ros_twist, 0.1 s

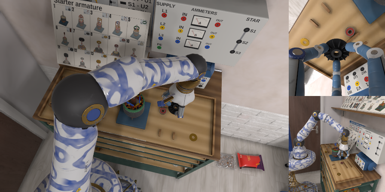R 472 -234 130, 0 0 -100, 97 26 0, 41, tips 0 -27 145, 25 14 146, -25 14 146. Base. Camera 120 -158 797, 48 7 -87, 22 -97 4

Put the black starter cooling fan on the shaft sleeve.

twist: {linear: {x: -0.018, y: 0.164, z: 0.203}, angular: {x: 0.00, y: 0.00, z: 0.00}}
gripper: {position: 0.026}
thumb: {thumb_x: 0.000, thumb_y: 0.000, thumb_z: 0.000}
index: {index_x: 0.000, index_y: 0.000, index_z: 0.000}
middle: {middle_x: 0.000, middle_y: 0.000, middle_z: 0.000}
cmd_vel: {linear: {x: 0.000, y: 0.000}, angular: {z: 0.00}}
